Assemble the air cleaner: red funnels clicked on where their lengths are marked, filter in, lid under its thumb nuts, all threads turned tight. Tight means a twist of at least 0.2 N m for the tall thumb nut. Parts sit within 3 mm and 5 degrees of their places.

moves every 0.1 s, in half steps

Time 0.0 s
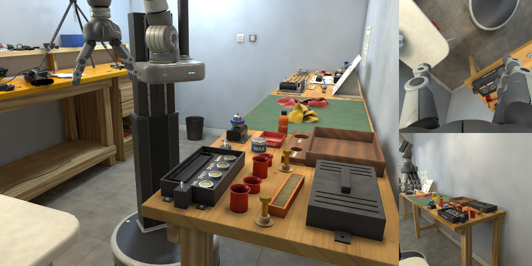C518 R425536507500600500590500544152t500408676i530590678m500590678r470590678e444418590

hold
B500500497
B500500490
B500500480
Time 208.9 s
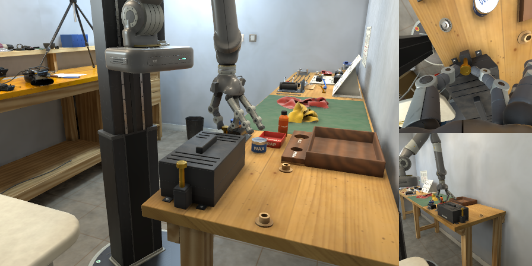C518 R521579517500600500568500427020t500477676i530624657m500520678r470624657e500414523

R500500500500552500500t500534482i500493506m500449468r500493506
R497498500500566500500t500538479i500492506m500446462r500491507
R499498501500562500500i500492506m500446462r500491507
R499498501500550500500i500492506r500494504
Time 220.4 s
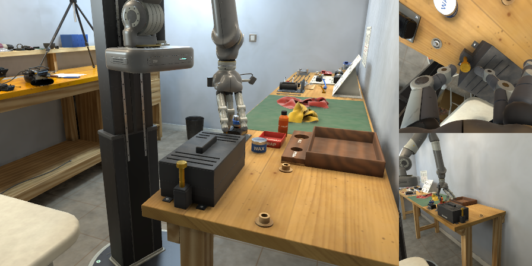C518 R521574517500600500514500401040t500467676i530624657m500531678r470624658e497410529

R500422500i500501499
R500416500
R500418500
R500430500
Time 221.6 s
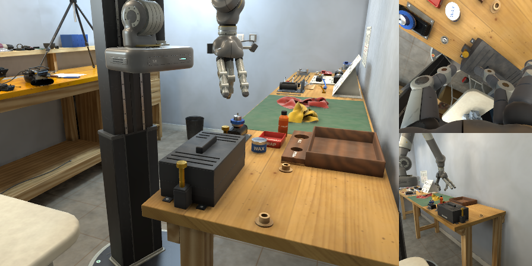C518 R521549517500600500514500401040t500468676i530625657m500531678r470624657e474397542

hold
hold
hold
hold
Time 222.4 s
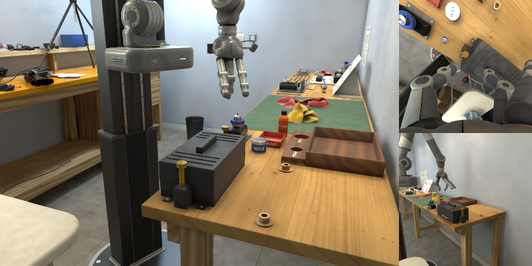C518 R521549517500600500514500401040t500468676i530625657m500531678r470624657e474397542

done
